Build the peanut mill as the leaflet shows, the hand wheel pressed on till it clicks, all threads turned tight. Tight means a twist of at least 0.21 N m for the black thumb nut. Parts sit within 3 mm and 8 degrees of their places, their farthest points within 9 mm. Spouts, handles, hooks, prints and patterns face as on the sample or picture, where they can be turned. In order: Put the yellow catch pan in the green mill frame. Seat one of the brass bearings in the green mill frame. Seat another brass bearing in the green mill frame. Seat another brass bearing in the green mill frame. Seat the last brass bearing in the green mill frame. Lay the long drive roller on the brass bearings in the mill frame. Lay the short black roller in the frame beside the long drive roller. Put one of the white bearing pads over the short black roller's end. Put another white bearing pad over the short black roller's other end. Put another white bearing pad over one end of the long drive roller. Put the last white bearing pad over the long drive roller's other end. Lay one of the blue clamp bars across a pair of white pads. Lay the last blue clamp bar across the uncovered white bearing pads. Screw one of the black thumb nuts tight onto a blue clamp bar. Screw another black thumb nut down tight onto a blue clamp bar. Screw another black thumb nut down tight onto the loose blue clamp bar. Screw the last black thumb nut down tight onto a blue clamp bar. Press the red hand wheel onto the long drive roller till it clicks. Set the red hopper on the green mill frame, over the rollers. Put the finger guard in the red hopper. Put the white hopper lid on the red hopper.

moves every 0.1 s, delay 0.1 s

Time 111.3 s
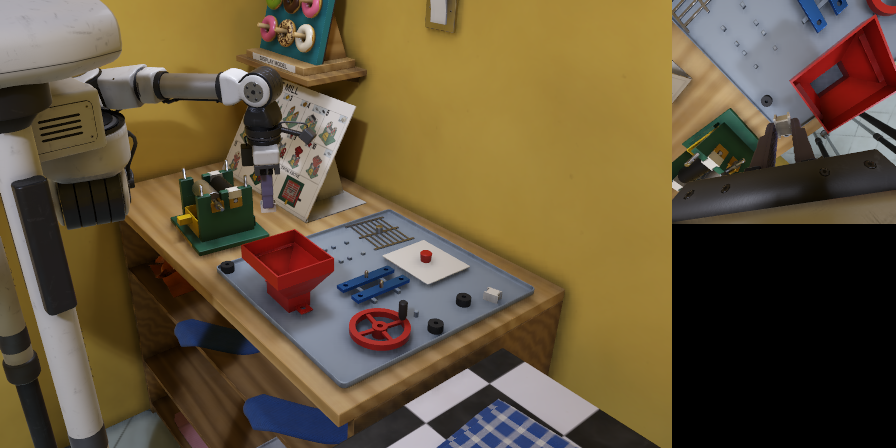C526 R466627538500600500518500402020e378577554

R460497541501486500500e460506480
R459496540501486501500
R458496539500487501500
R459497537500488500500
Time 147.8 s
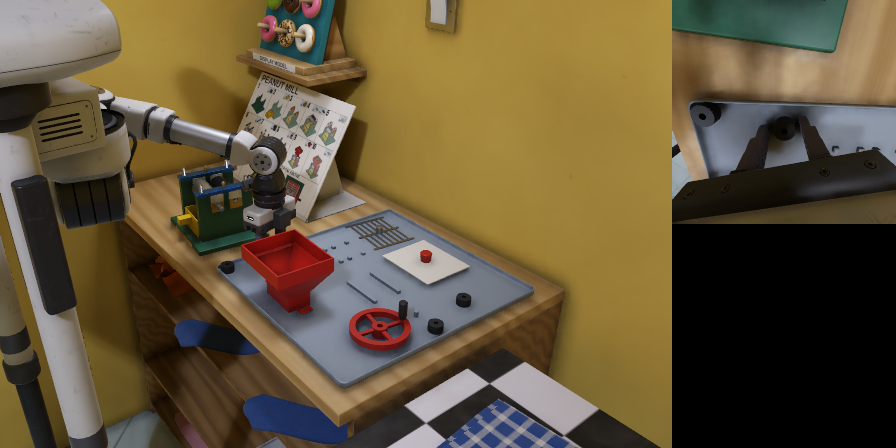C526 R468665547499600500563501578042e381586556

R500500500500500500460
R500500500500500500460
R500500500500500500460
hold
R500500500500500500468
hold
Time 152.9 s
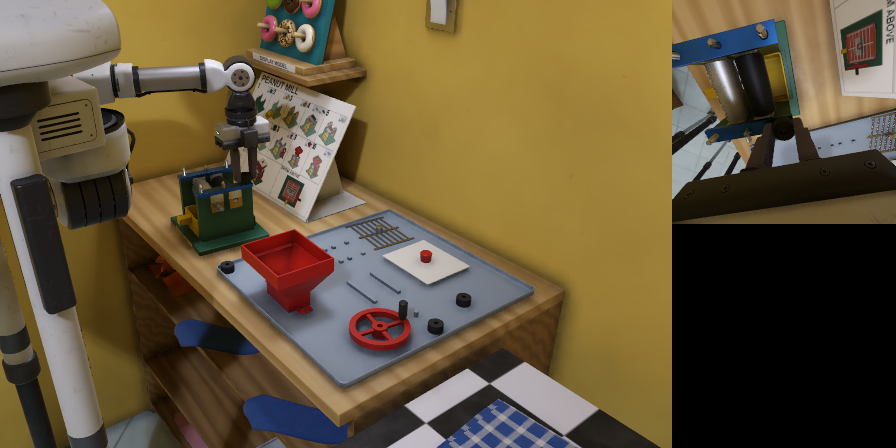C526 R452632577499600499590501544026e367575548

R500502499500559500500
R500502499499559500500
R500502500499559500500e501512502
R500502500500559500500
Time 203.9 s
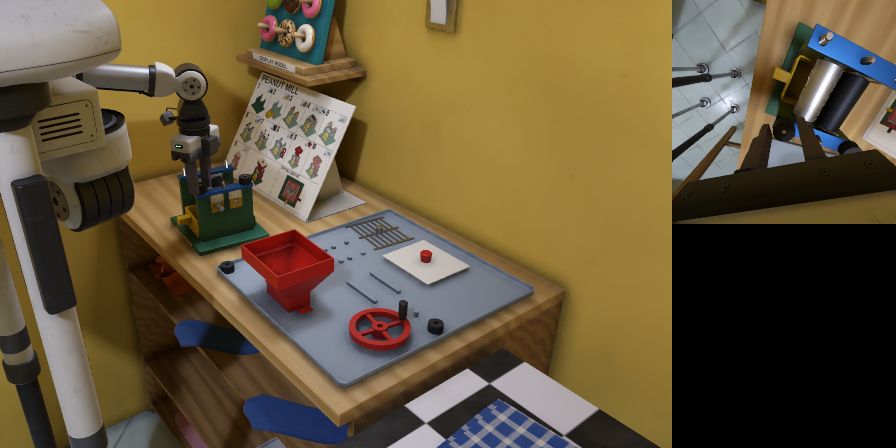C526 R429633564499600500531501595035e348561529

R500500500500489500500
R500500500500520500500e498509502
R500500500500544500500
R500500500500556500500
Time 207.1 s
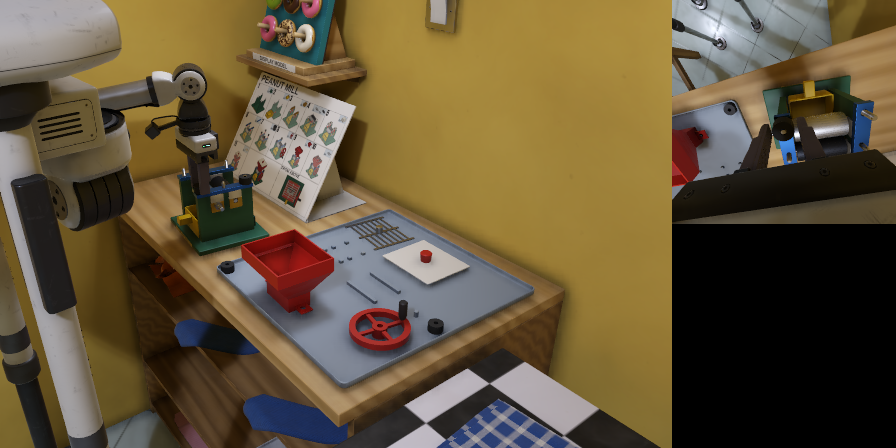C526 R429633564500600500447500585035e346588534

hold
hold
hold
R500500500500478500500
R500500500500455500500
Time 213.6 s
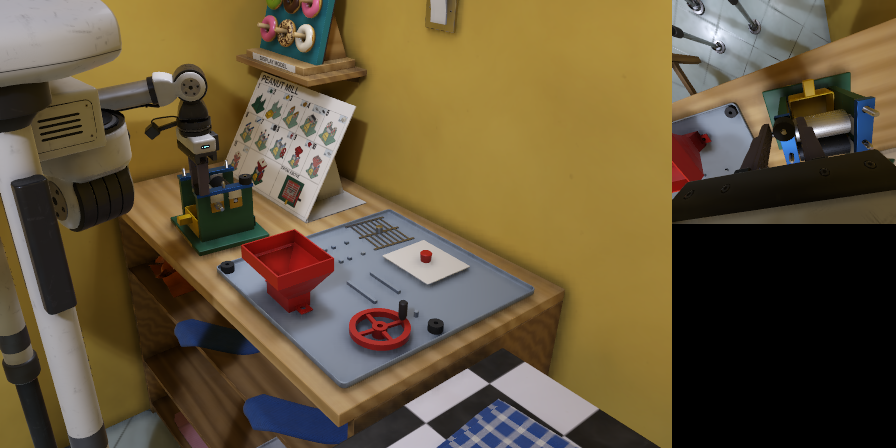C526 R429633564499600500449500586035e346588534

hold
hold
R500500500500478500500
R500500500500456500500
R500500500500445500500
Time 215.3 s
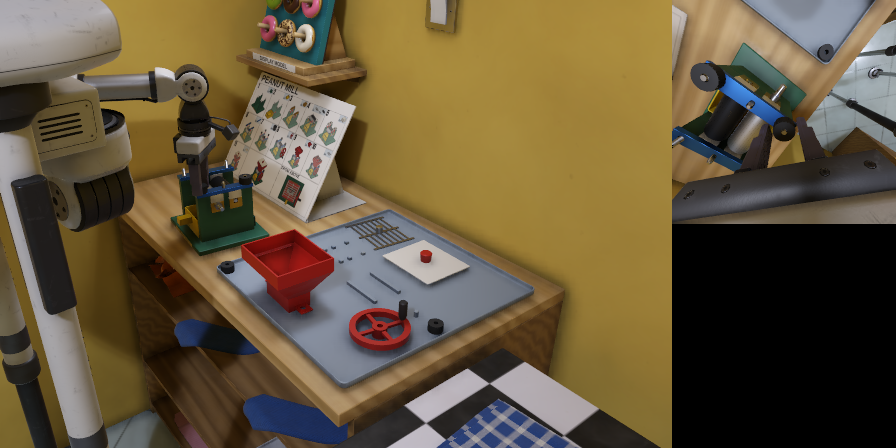C526 R429633564499600500496500400035e346575532

R500500500500444500500
R500500500500444500500
R500499500501443500500
R500500500501443500500
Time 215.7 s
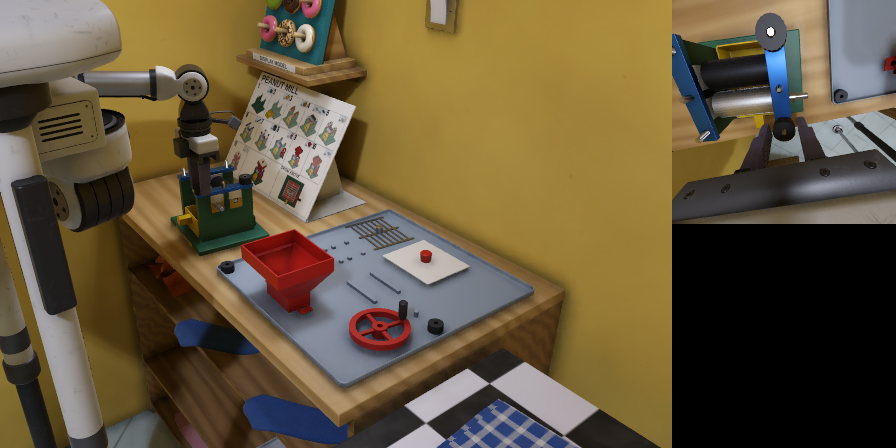C526 R429633564499600499568500427035e347570532

R500500500500444500500
R500500500500444500500
R500500500501444500500
R500500500501444500500e501491497
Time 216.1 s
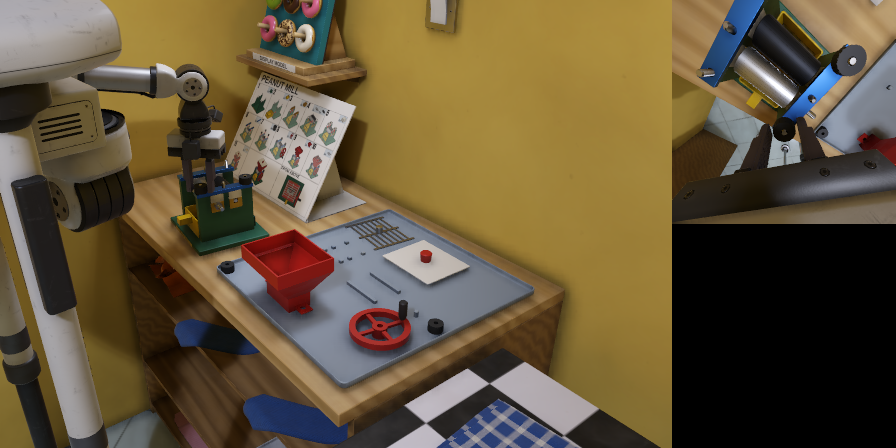C526 R429633564499600499600501498035e348564530

R500500500500444500482e498505501
R500500500500444500500
R500500500500448500500
R500500500500466500500
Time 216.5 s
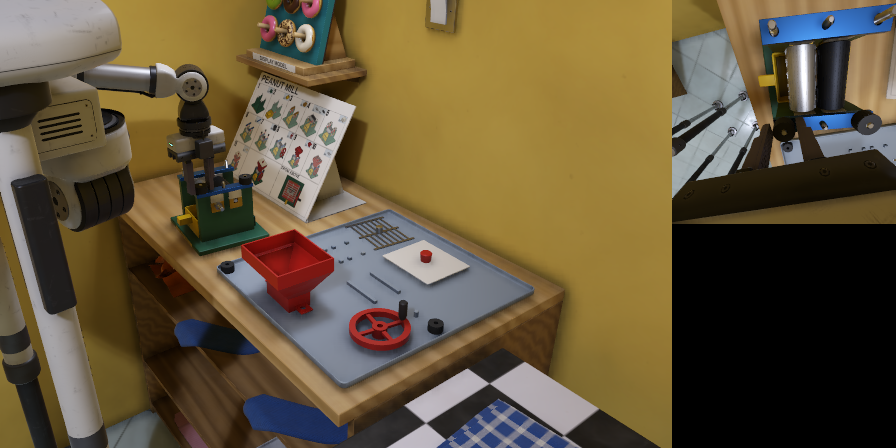C526 R429633564499600499572501569026e348562530

R500500500500490500500
R500500500500520500500e497510502
R500500500500544500500
R500500500500556500500
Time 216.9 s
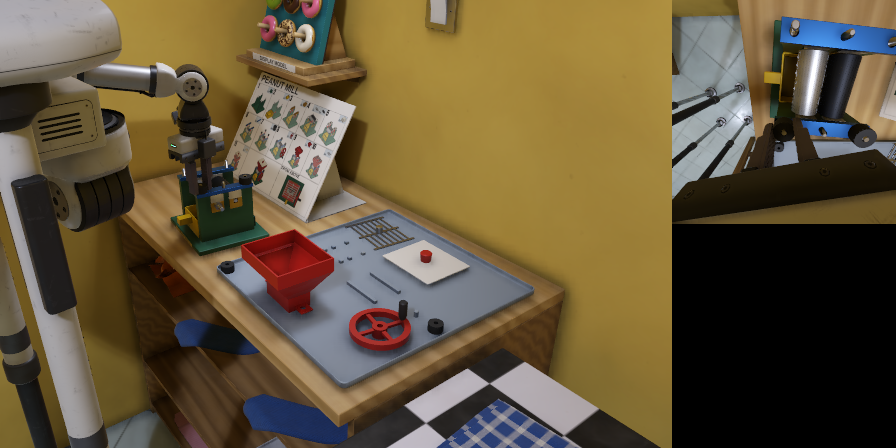C526 R429633564499600499572501570025e348561529

R500500500500558500500
R500500500500558500500
R500500500499558500500
R500500500499558500500
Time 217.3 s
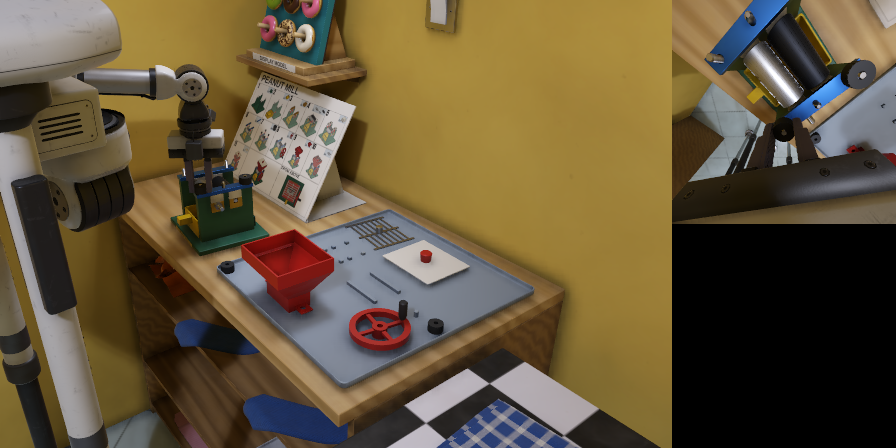C526 R429633564499600500600501495025e347567531

R500500500499558500500
R500500500499558500500e497518503
R499500500499558500500
R499500500499558500500
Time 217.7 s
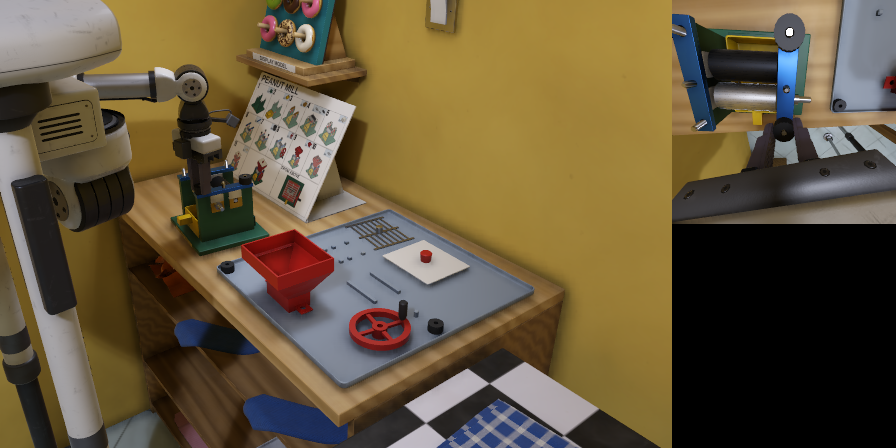C526 R430633564499600500565500424025e346573532

R499500500500558500500
R499500500500558500500
R499500500500558501500
R499500500500558501500
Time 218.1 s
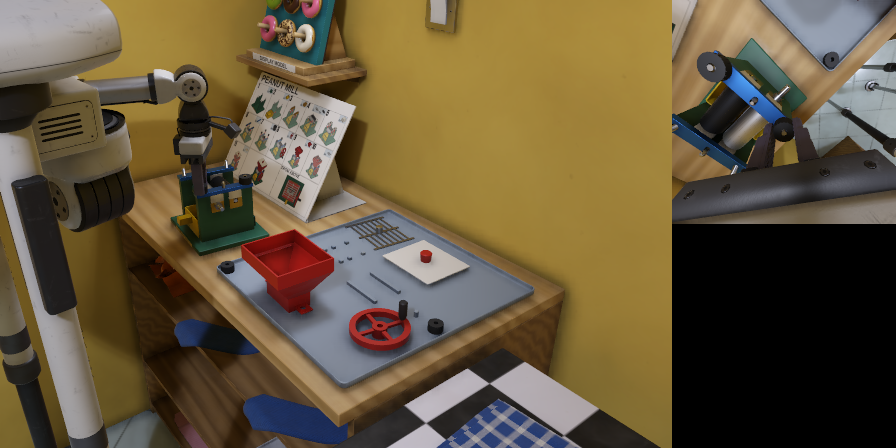C526 R430633564499600500489500401025e346579533

R499500500500558501500
R499500500500558501500
R499500500500558501500
R499500500500559501500
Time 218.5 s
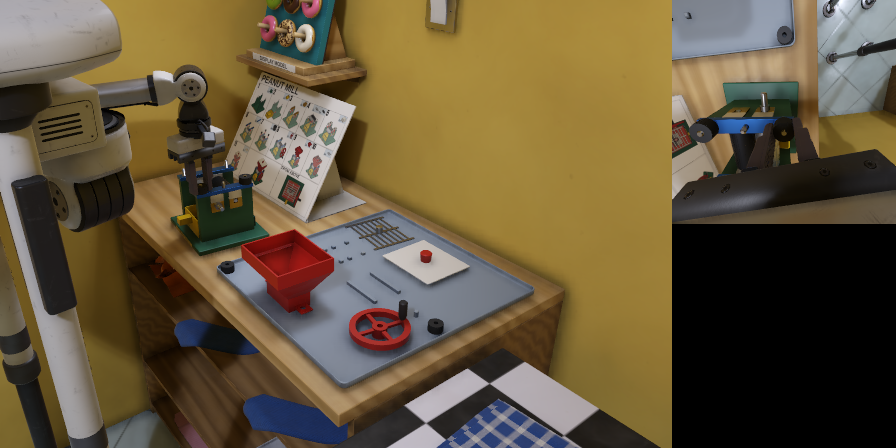C526 R430633564499600500420500440025e345583533

R500500500500555501500
R500500500500535501500e501507502
R500500501500514501500
hold
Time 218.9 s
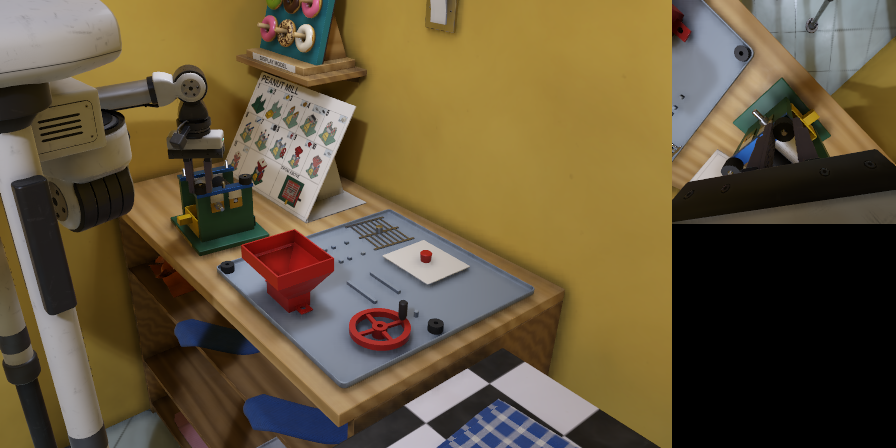C526 R429634564500600500400500497025e346586534

hold
R500500500500515500500
R500500500500527500500
R500500500500522500500
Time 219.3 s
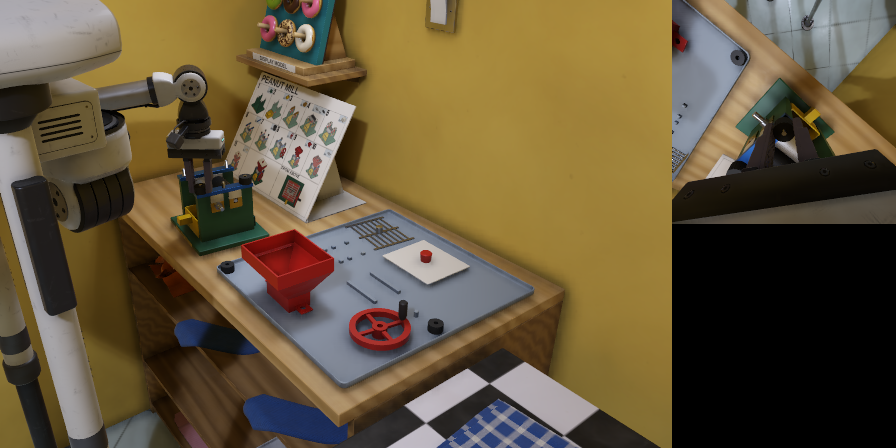C526 R429634564500600500401500511025e346587534

R500500500500510500500
hold
hold
R500500500500515500500
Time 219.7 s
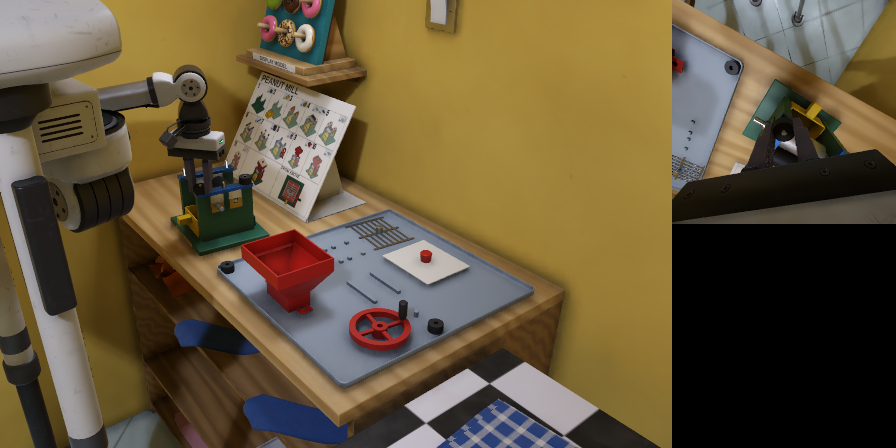C526 R429634564499600500403500523025e346587534

R500500500500526500500
R500500500500522500500
R500500500500511500500
hold
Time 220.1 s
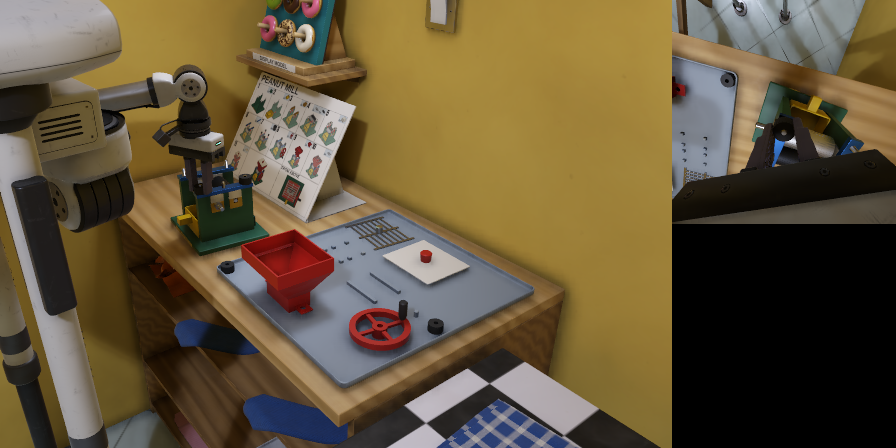C526 R429634564499600500411500545026e346588534

hold
R500500500500501500513
hold
hold
hold
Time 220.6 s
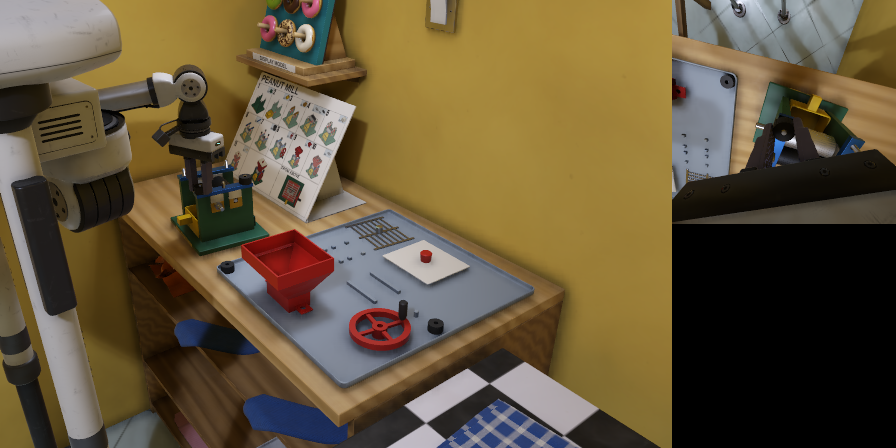C526 R429634564499600500411500546033e346588534

R500498500
R500489500e500485499
R501480498500499500503e501472498
R507479488500490500500e503470499
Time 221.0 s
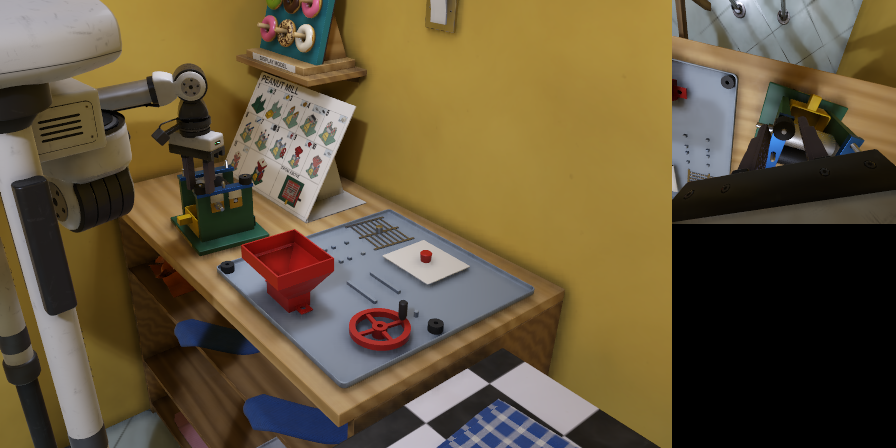C526 R430632564500600499412500547039e346586534

R514486475500479500500
R520505466500469500500
R521524463500463500500
R521537464500460500500
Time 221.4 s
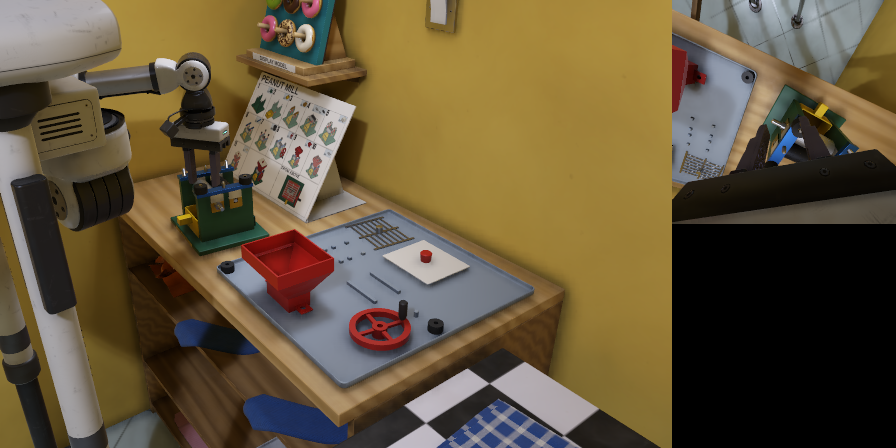C526 R434627555499600500403499523042e348577534

R519541466500459500500
R517543470500461499500
R515542473500464499500
R511533480500472499500
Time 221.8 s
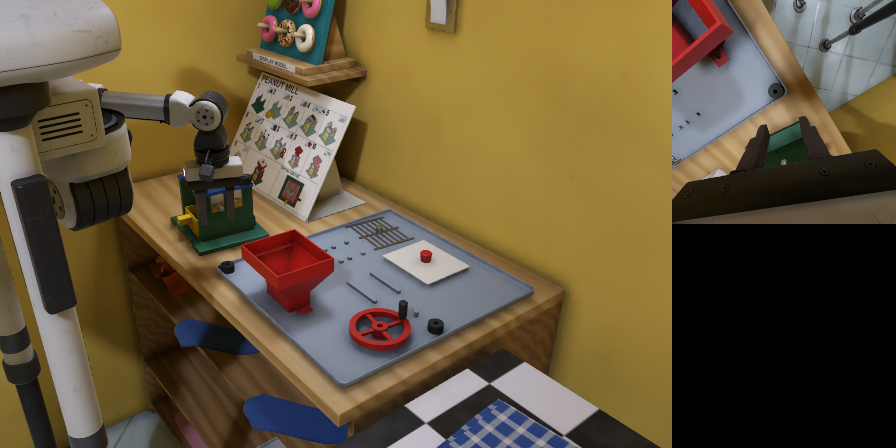C526 R442643542499600500405499468042e353578539

R508522487500481500500
R504510494500490500500
hold
hold
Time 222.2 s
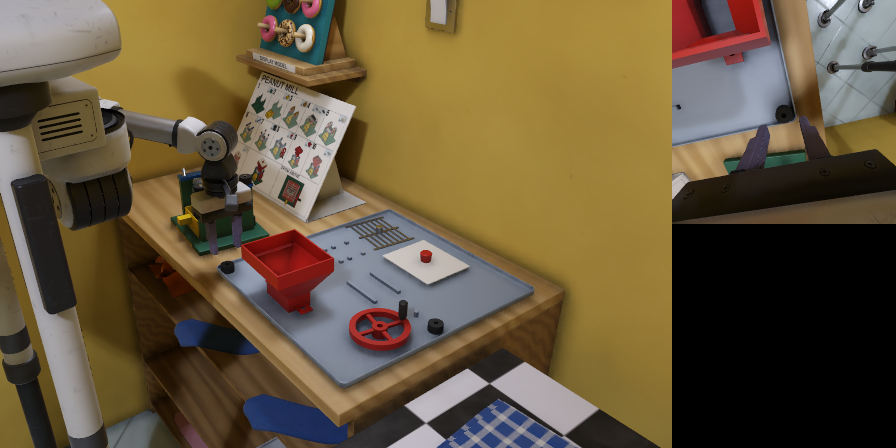C526 R446654535499600501419499441042e358582543

hold
hold
R500509501
R500518501499501499500
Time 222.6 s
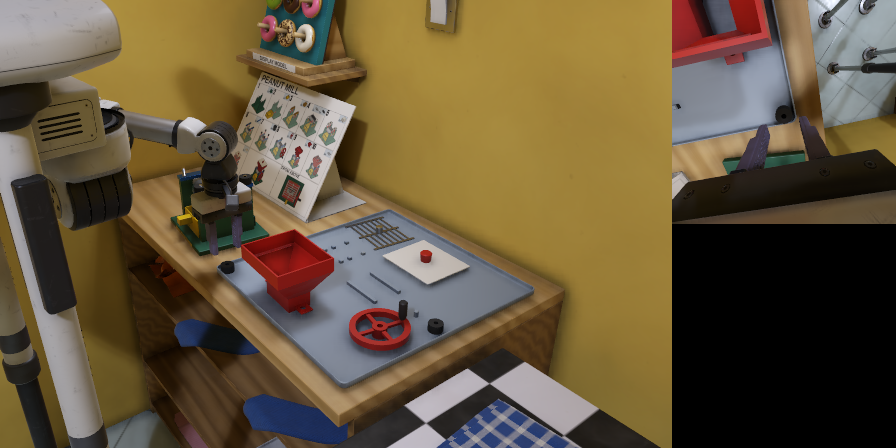C526 R446654535499600501419500441042e357582543

R500523500
R500523500
R500518500
R500512500
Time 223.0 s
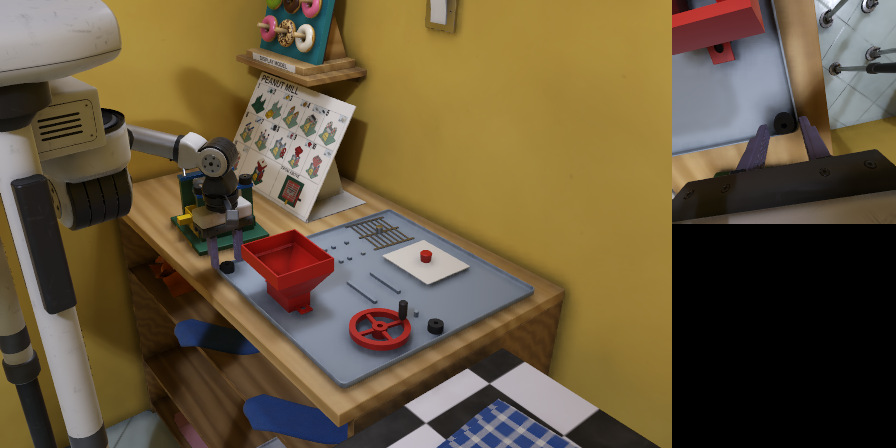C526 R446663536500600499419499442042e357587544

R500506500
hold
hold
R500499500500500500460
R500499500500500500460
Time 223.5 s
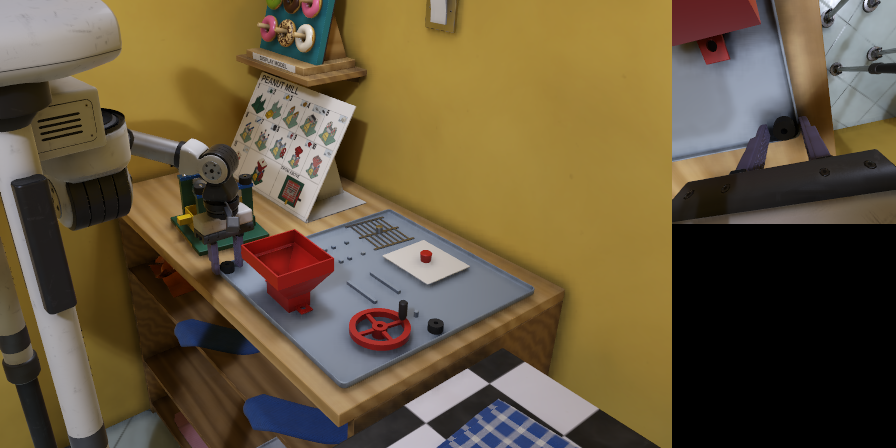C526 R446665536500600500419500442042e358588544

R500500500500500500460
hold
hold
R501500501500500500469
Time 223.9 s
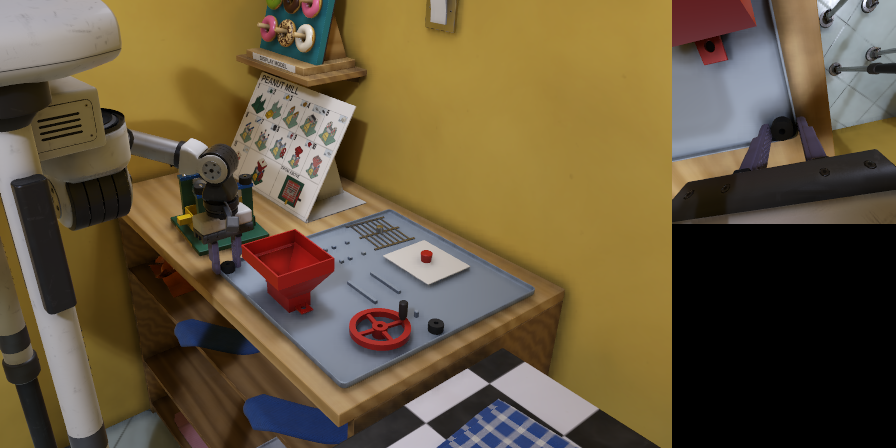C526 R445665535500600499419499442030e358588544

hold
hold
hold
hold
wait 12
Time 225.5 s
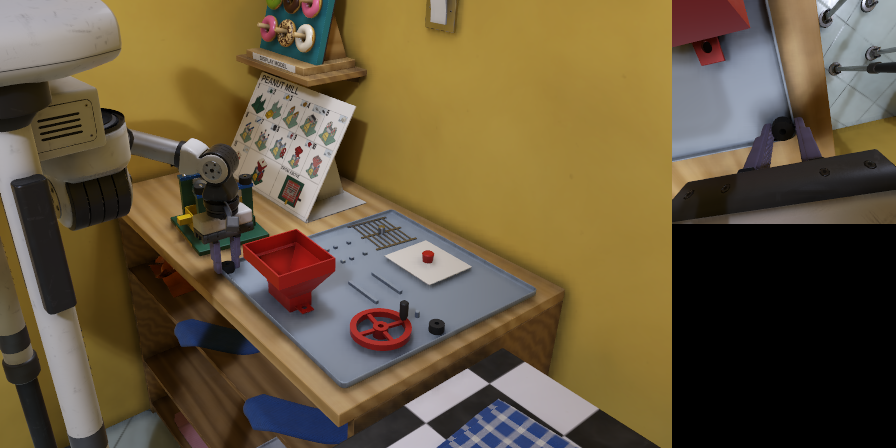C526 R445665535499600499418499442030e358588544

hold
hold
hold
hold
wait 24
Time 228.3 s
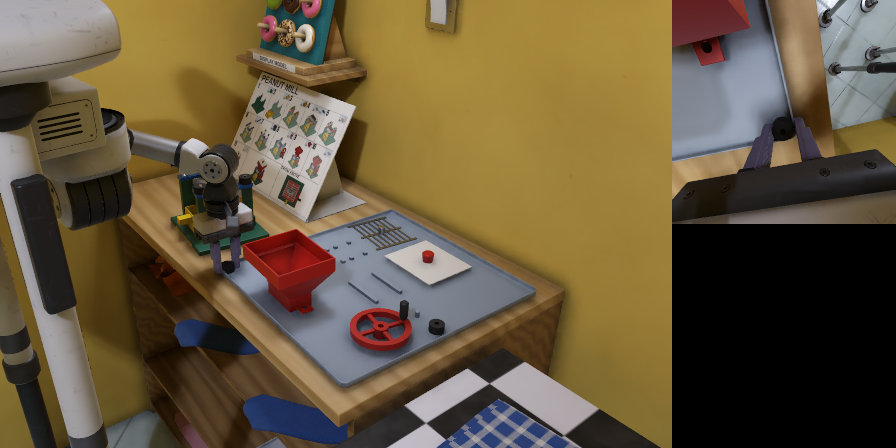C526 R445665535499600499418499442030e358588544

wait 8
R501500501501499499512
hold
hold
R500500501500499500500
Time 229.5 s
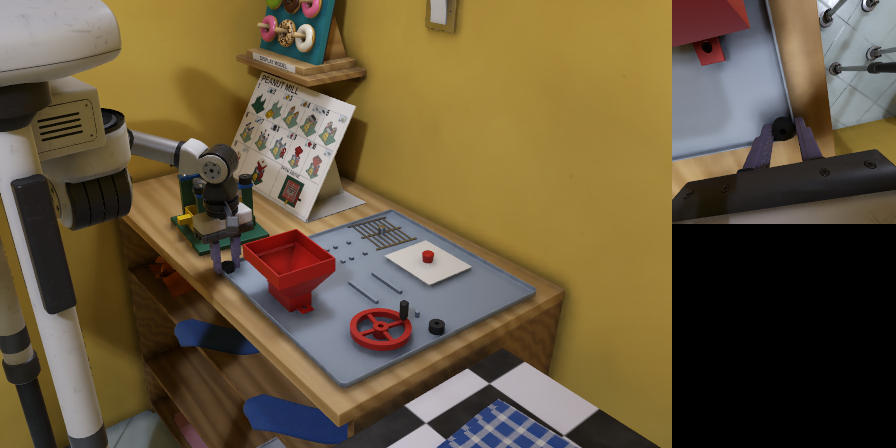C526 R446665536500600500418500442038e358588544

R500496500
R500490500
R500484500
R500480500e498491498
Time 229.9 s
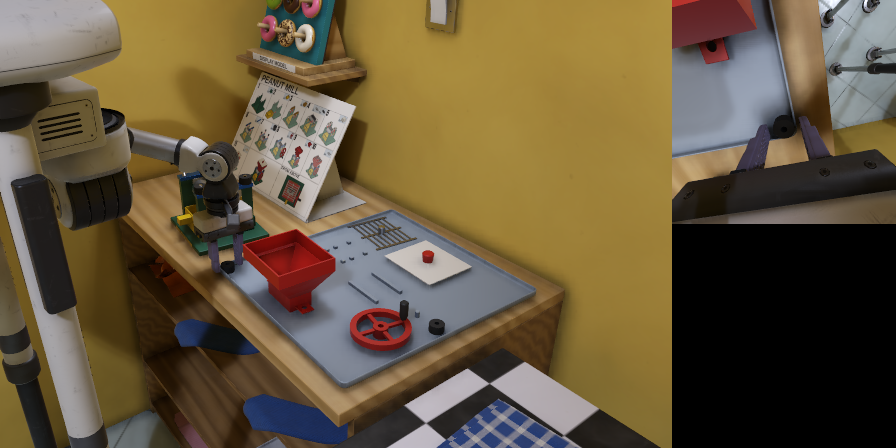C526 R446663536500600500419500441042e358587544

R500479500e498491498
R500480500e499492498
R500485500
R500492500
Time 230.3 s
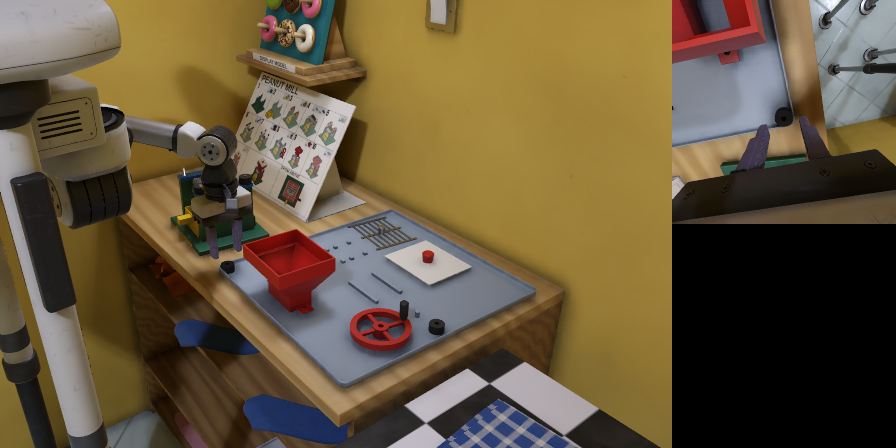C526 R446655536500600500419500441042e357583543

hold
hold
hold
hold
R500510500
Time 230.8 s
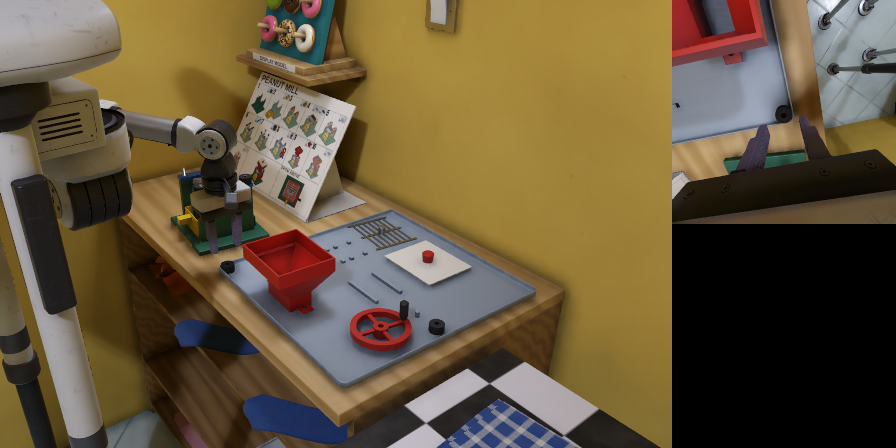C526 R446653536500600500419499441042e357582543

R500519499
R501525499
R501524500
R500519500
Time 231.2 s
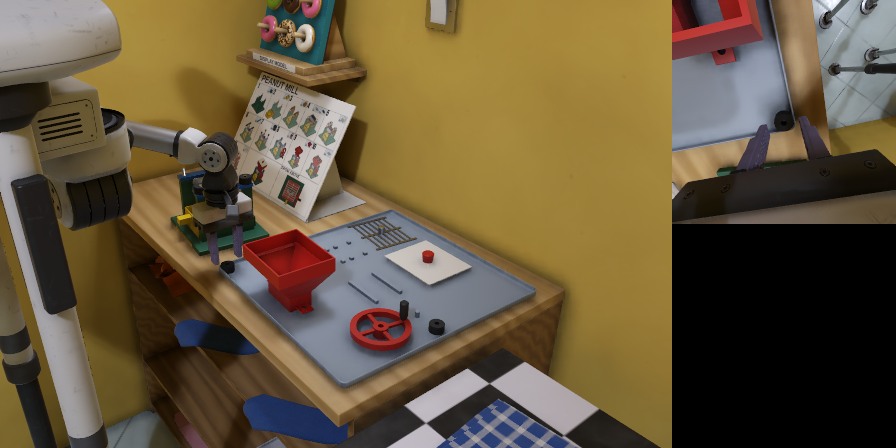C526 R446660536500600499419499441042e357586544

R500513500
R500506500501500500500
hold
hold
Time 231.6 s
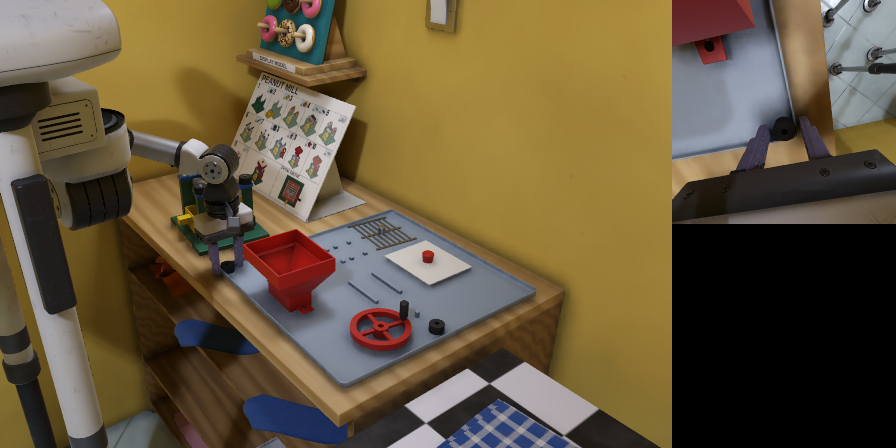C526 R446665536500600500419500441042e358589544

R500500500500500500460
R500500500500500500460
R500500500500500500460
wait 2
R501500501500500500470
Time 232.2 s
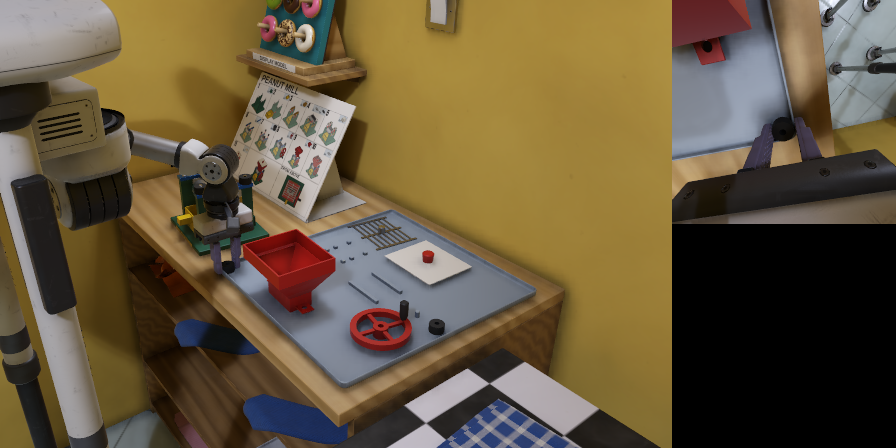C526 R446665535499600500419499442030e358588544

hold
hold
hold
hold
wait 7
